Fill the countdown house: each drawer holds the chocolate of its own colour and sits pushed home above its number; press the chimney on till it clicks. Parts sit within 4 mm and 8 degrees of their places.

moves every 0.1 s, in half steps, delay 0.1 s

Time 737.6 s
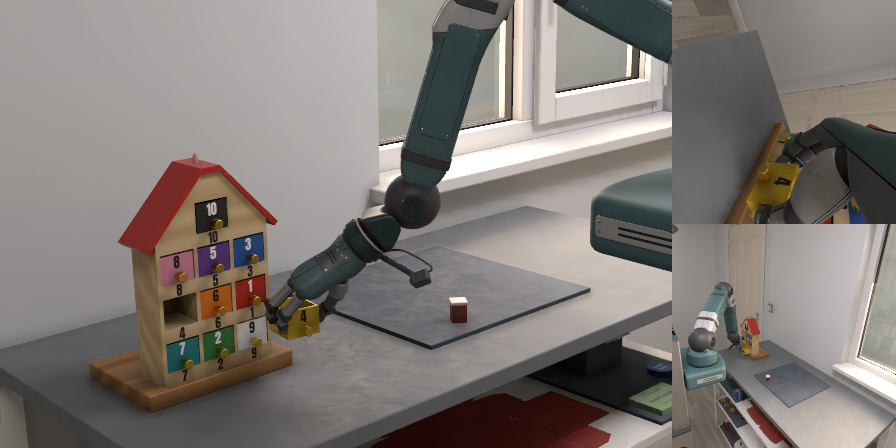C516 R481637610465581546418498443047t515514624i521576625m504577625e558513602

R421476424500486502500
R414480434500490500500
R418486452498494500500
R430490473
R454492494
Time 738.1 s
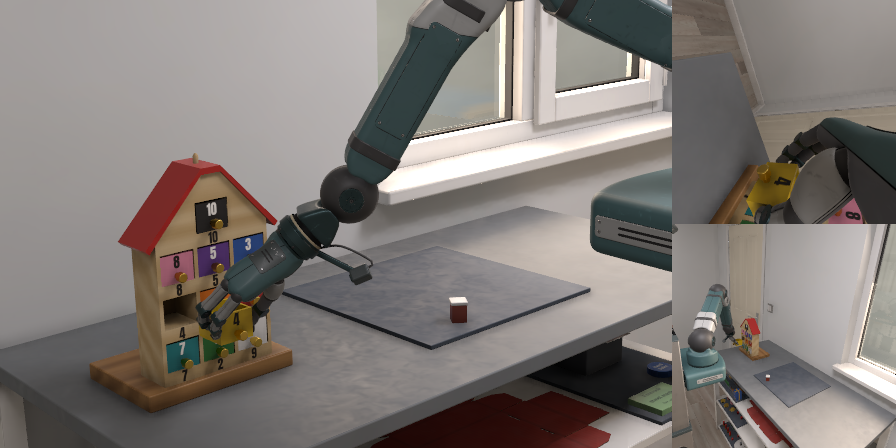C516 R459632593461582542424497435047t515514624i521576625m504577625e554519596

R475496506
R491498507
R498500502500500502500
R500500500
hold
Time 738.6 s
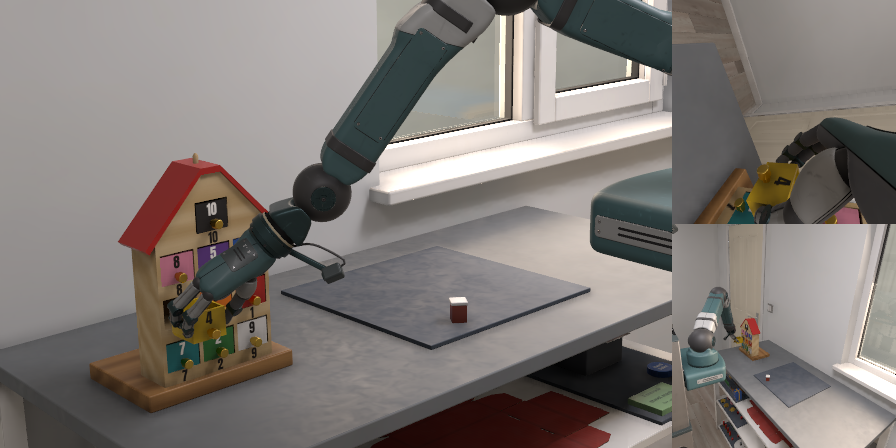C516 R454631594460581543424497435047t515514624i521576625m504577625e553521596

R500498502
R498498504502498500500
R495498508504498500500
R493498509
R493500509
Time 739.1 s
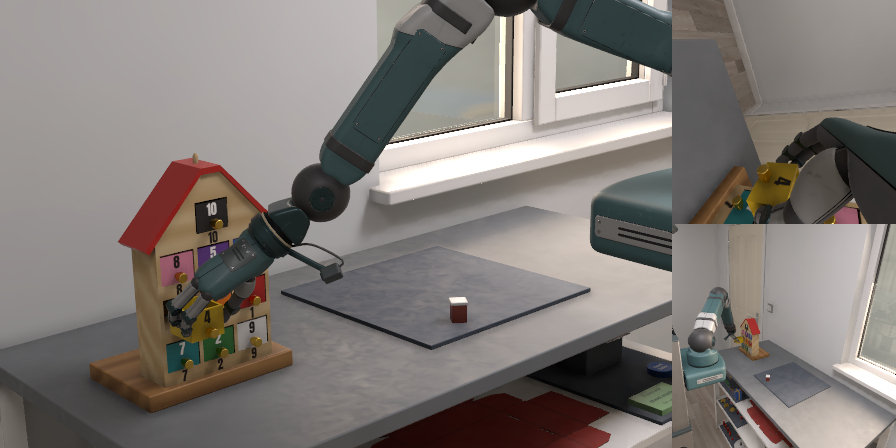C516 R453631595460580544424498435047t515514624i521576625m504577625e553521597

R493500509
R493500507502500502500
R493500507
R493500509500502500500
R493500509
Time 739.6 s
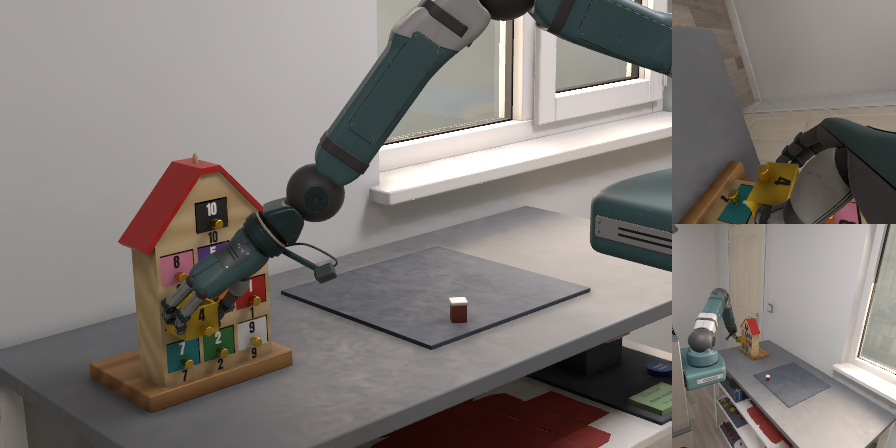C516 R451631597460580545424498435047t515514624i521576625m504577625e552523598

R493500509
R493498509
R493498509
R493500509500500500500
R493500509
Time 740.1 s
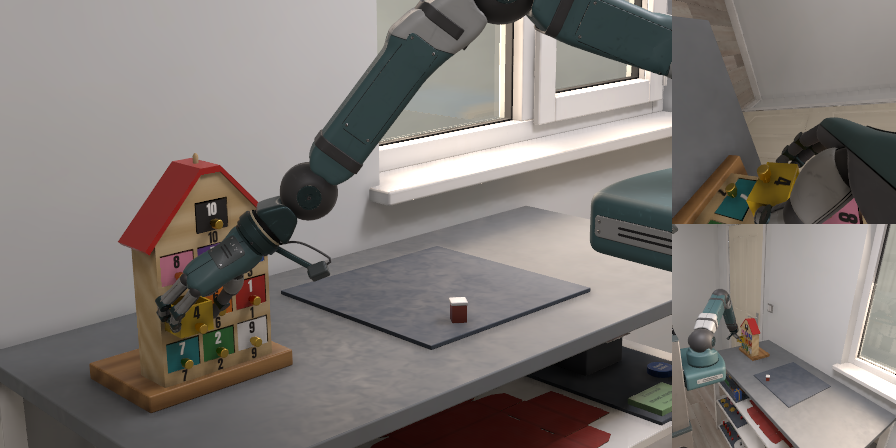C516 R449631600460580545423498436047t515514624i521576625m504577625e551524599

R491500509500500502500
R493500509
R495500508500500500500
R495500506500500500500
hold
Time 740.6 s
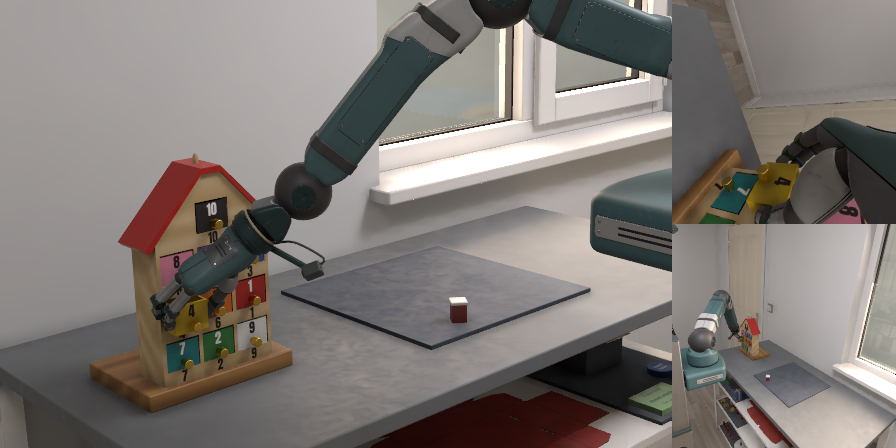C516 R447631602460579546423498436047t515514624i521576625m504577625e551525600

R500498500
hold
hold
hold
R504502500504498502500
R506502499507494507500
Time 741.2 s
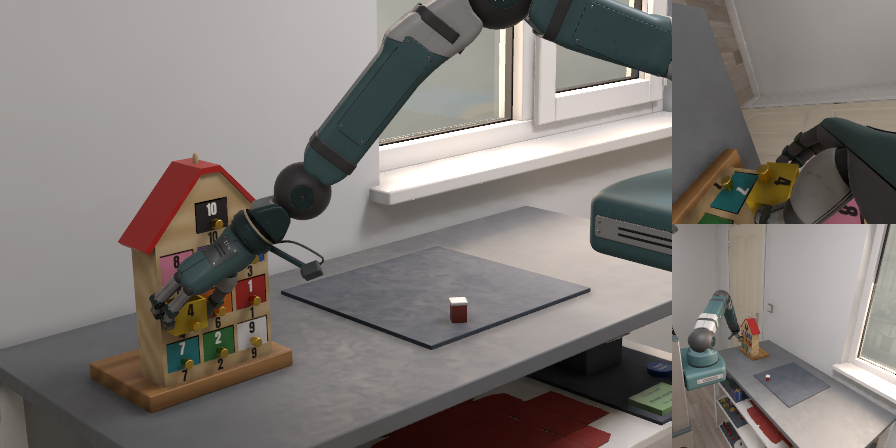C516 R447631602460579546423498436047t515514624i521576625m504577625e551525600

R506502499509492509500
R504504498507494507500t500511499i500494499m500496499
R502502500504496504500t500504500i500498500m500499500
R502500500502498502500t500499500i500501500m500501500
Rt500497500i500503500m500503500
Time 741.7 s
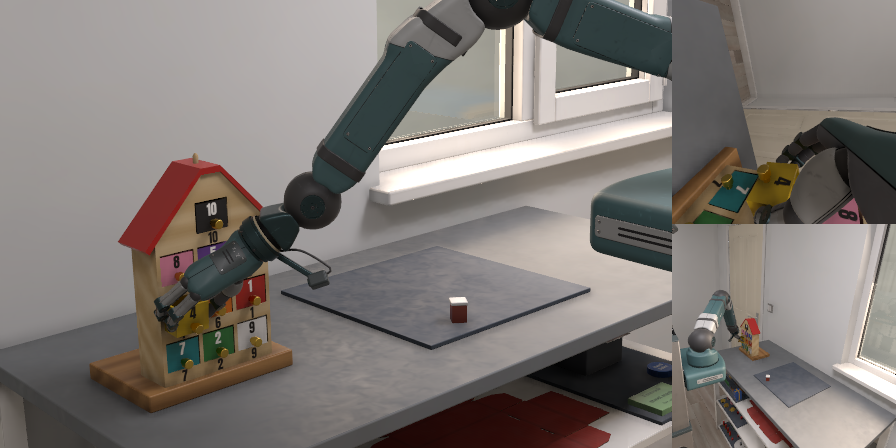C516 R448631602453574549426497432049t515513625i521577625m504577625e551525599

Rt500495500i500505500m500505500
hold
Rt500499500i500504500m500504500
Rm500502500
R502500498
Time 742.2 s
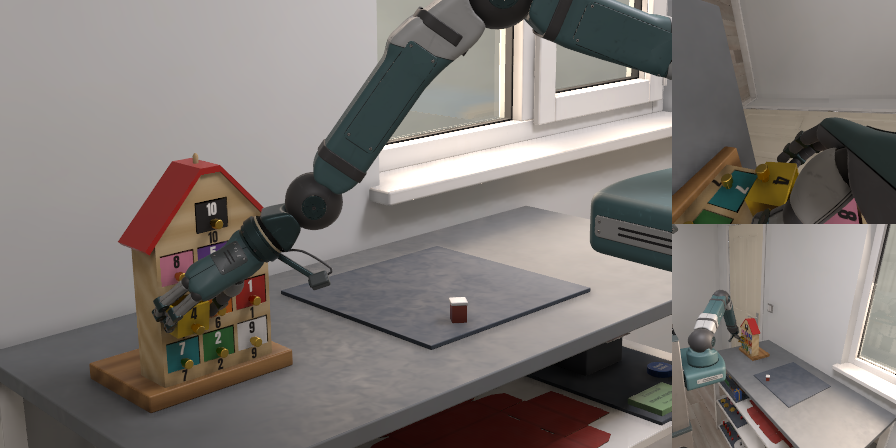C516 R448631602453573549427497432059t515509625i521583625m504583625e551525599

R509500491500498500500
R516500481
R527500472498498500500
R537500469492500499500
R536496483482510498500
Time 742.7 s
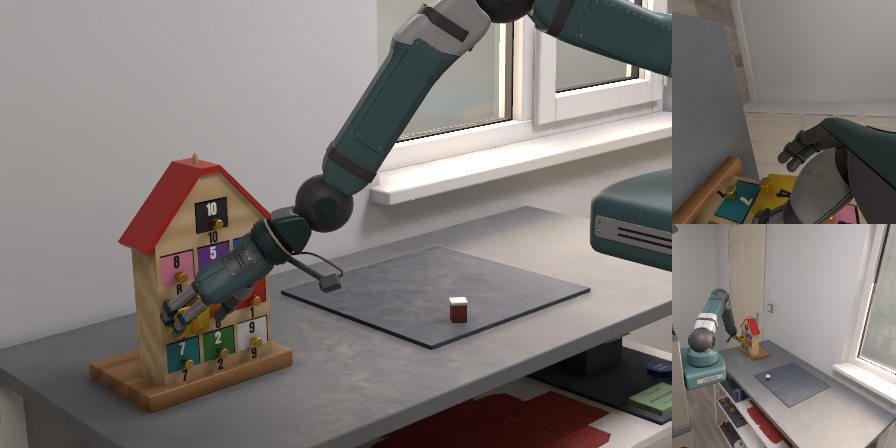C516 R453631596452575546427496431059t515510625i521583625m504583625e552522597

R530496501472520497500
R517498514472522499500
R506500519478520498500
R496498518488512499500
R493498515
